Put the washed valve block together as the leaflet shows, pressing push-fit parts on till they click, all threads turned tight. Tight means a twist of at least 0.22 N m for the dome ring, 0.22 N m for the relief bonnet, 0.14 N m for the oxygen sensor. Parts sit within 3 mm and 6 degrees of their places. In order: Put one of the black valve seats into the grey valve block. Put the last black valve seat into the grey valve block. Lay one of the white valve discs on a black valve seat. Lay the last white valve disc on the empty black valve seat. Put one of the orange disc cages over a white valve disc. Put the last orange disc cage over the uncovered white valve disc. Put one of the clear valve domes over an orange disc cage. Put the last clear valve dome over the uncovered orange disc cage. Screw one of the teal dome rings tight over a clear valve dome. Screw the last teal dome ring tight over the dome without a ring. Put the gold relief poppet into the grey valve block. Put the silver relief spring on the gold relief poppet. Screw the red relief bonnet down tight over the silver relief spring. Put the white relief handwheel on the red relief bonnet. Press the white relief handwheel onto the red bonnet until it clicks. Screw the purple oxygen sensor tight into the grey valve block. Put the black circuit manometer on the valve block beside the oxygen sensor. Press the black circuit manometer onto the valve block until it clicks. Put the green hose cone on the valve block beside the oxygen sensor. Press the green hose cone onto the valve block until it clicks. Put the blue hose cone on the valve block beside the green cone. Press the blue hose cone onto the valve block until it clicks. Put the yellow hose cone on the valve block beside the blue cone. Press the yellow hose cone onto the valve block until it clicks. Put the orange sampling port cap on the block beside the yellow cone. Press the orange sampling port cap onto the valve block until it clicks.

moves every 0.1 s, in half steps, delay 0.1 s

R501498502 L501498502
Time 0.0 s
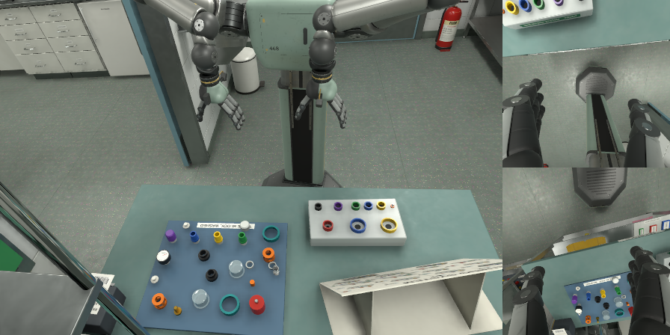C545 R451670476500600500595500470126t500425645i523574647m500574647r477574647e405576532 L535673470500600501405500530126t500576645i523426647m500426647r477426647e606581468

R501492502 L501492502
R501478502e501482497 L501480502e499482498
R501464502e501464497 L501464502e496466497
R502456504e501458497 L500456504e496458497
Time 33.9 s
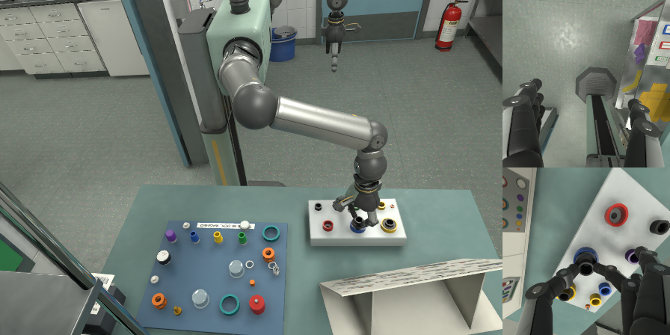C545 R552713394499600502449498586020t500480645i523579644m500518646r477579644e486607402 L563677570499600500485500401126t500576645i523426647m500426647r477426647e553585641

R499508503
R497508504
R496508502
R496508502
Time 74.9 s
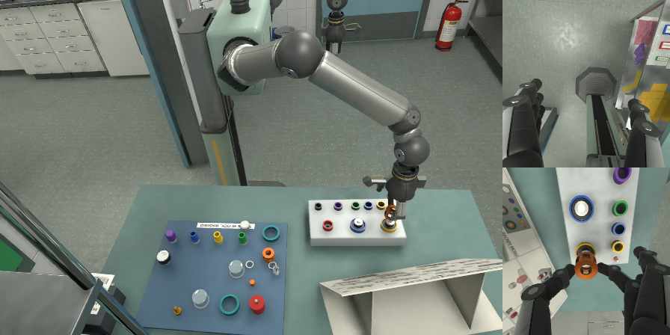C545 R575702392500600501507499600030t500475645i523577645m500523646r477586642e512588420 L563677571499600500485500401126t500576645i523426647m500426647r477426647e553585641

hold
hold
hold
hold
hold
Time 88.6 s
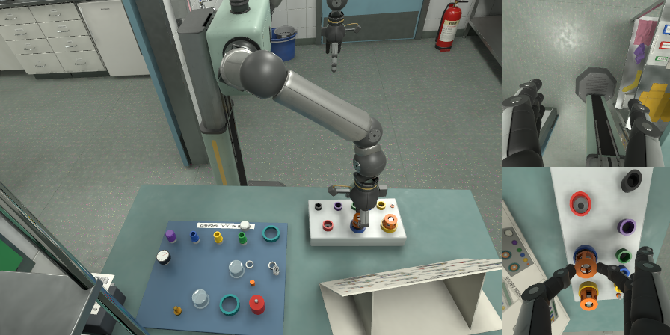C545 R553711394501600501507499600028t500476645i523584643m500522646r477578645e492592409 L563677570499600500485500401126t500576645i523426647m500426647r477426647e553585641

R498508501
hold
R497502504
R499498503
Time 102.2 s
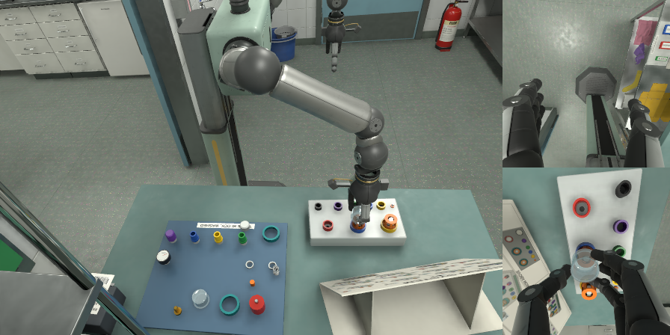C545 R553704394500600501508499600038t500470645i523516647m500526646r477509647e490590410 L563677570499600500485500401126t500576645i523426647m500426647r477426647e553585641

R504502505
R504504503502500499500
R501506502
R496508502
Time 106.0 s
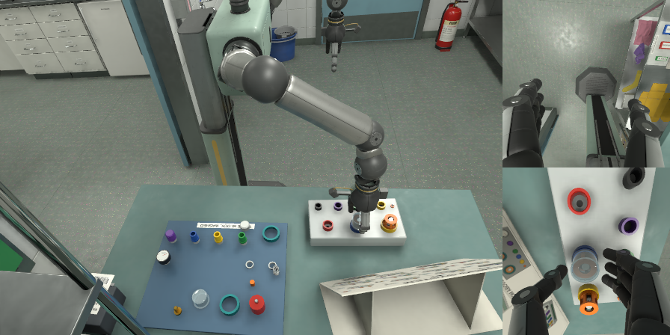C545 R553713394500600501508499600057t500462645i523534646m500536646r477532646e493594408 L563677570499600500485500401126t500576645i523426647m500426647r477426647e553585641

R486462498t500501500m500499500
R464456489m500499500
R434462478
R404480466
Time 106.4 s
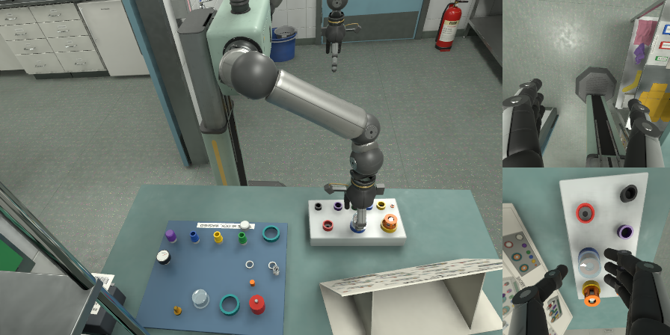C545 R548705392501600501508499600056t500462645i523535646m500536647r477535646e487591408 L563677571499600500485500401126t500576645i523426647m500426647r477426647e553585641

R383496458498500501500e415490498
R375508455e422482508
R374512454e432478515
R372514455e442478519
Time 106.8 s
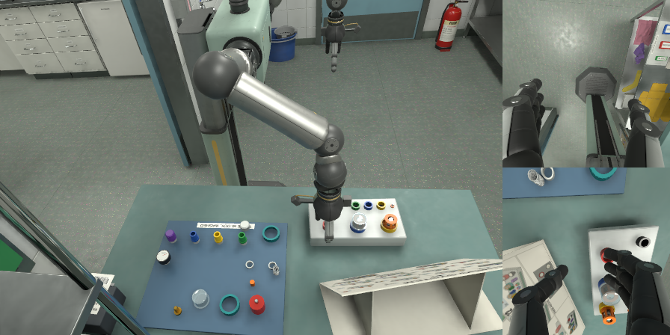C545 R523705383501600501508499600056t500462645i523535646m500536647r477535646e468589408 L563677570499600500485500401126t500576645i523426647m500426647r477426647e553585641

R369514454
R370514455
R372514455
R371514453
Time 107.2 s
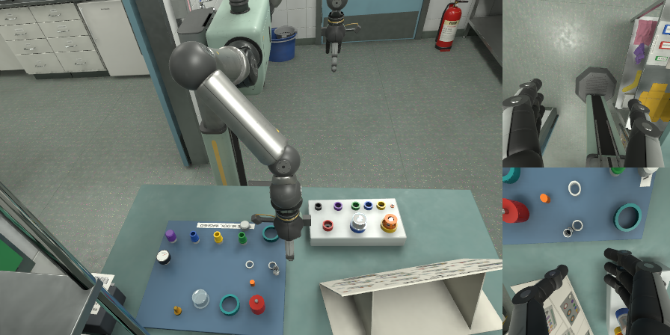C545 R496708373500600501507499600056t500462645i523535646m500536647r477535646e456584412 L563677570499600500485500401126t500576645i523426647m500426647r477426647e553585641

R372514455
R374514454
R373514452
R372514455
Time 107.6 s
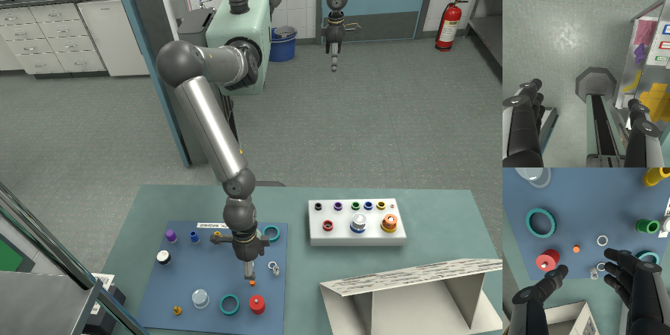C545 R468712362500600500507500600056t500462645i523535646m500536647r477535646e449584415 L563677570499600500485500401126t500576645i523426647m500426647r477426647e553585641

R377514456499500498500
R385512457
R398512462
R420514472
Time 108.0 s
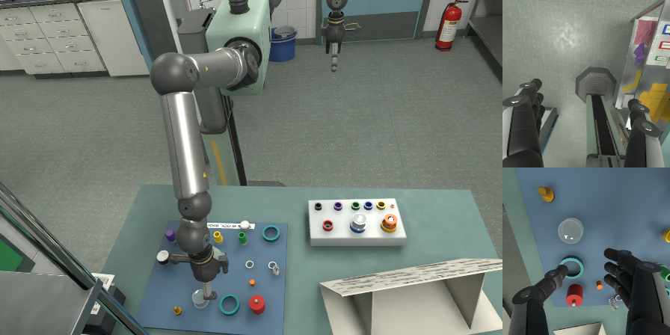C545 R442715352500600501507499600056t500462645i523535646m500536647r477535646e444589413 L563677570499600500485500401126t500576645i523426647m500426647r477426647e553585641

R445516482
R470516492498502501500
R488516497
R496508500
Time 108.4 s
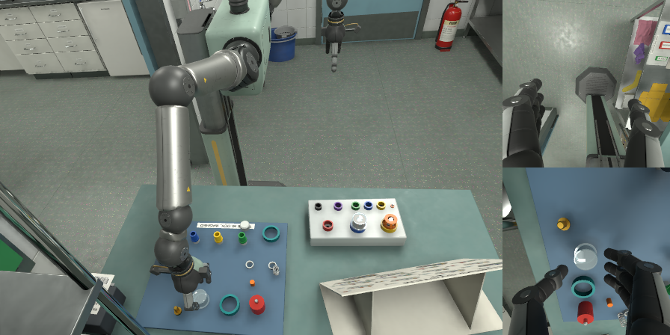C545 R432718348500600500507500600056t500462645i523535646m500536647r477535646e442595411 L563677570499600500485500401126t500576645i523426647m500426647r477426647e553585641

hold
hold
R499498503
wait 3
R497514504
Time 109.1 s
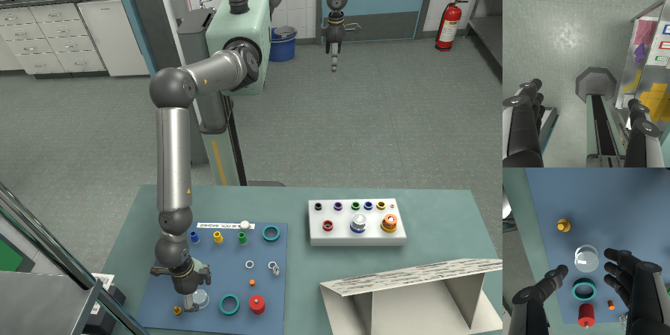C545 R432719348500600500507500600056t500462645i523535646m500536647r477535646e442596410 L563677570499600500485500401126t500576645i523426647m500426647r477426647e553585641

R495528504
R497528504
R497520504
R499512503
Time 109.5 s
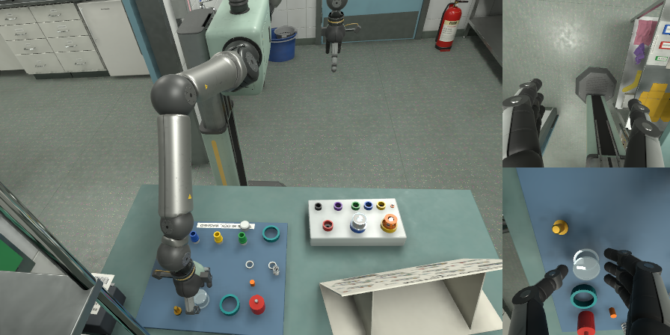C545 R431724348500600500507500600056t500462645i523535646m500536647r477535646e442599409 L563677570499600500485500401126t500576645i523426647m500426647r477426647e553585641

hold
hold
Rt500502500i500498500m500498500r500498500
Rt500505500i500495500m500495500r500495500
Rm500495500
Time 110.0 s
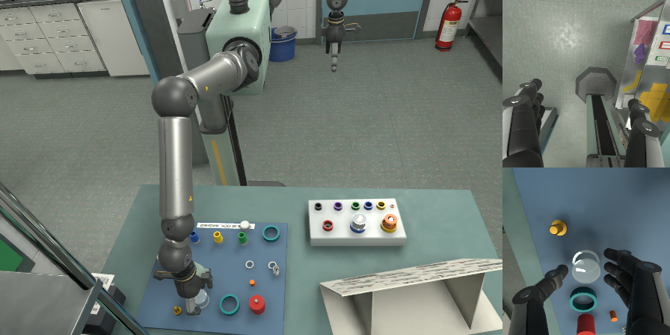C545 R431726349500600500507500600054t500463645i523535646m500535647r477535646e442601409 L563677570499600500485500401126t500576645i523426647m500426647r477426647e553585641

Rt500505500i500495500m500495500r500495500
Rt500505500i500495500m500495500r500495500
Rt500505500i500495500m500495500r500495500
Rt500505500i500495500m500495500r500495500
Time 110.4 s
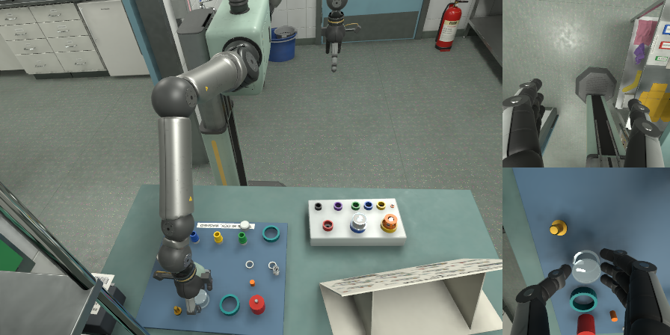C545 R431726349500600500507500600043t500469645i523529646m500529647r477528647e442601409 L563677570499600500485500401126t500576645i523426647m500426647r477426647e553585641

Rt500505500i500495500m500495500r500495500
Rt500499500i500495500m500499500r500495500
Rt500499500i500495500r500495500
Ri500495500m500500499r500495500
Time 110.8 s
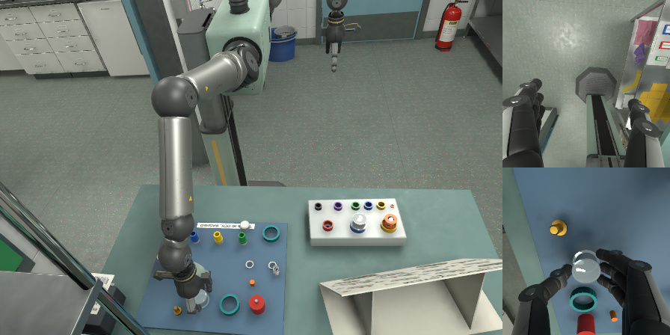C545 R431726349500600500507500600040t500470645i523523646m500528647r477523646e442601409 L563677570499600500485500401126t500576645i523426647m500426647r477426647e553585641

Ri500495500r500495500
Ri500495500r500495500
Ri500495500r500495500
Ri500495500r500495500
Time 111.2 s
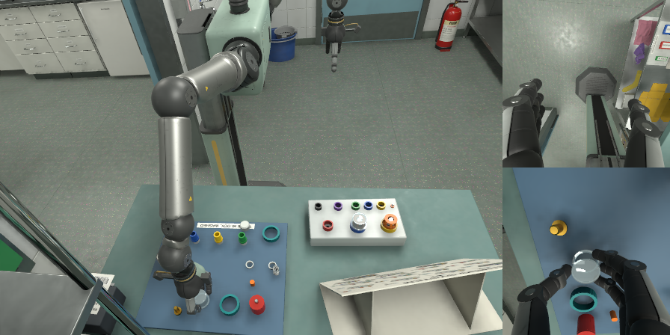C545 R431726348500600500507500600041t500469645i523517647m500528646r477517647e442601409 L563677570499600500485500401126t500576645i523426647m500426647r477426647e553585641

Ri500495500r500495500
Ri500498500r500498500
Rt500505499i500499499m500499500
Rt500509498i500498499m500497500r500498499
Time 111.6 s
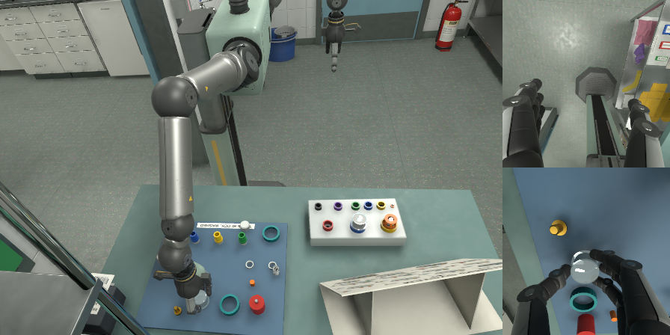C545 R431726349500600500507500600042t500469645i523514647m500528646r477514647e442601409 L563677570499600500485500401126t500576645i523426647m500426647r477426647e553585641

Rt500511497i500497498m500496499r500497498
Rt500509498i500496498r500496498
Rm500496499r500495498
Rt500506499i500497499r500496499
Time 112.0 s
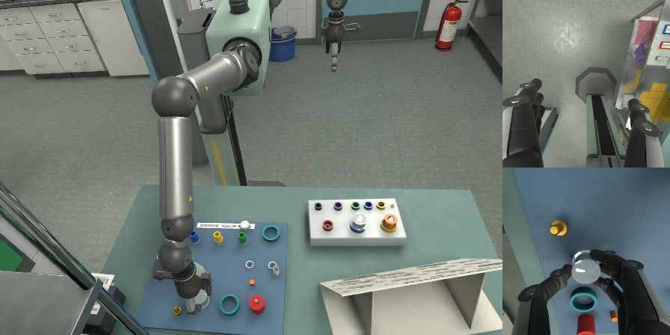C545 R431726348500600500507500600038t500471645i523514646m500527646r477514647e442601409 L563677570499600500485500401126t500576645i523426647m500426647r477426647e553585641

hold
Rm500497500
R499494503
R504482505
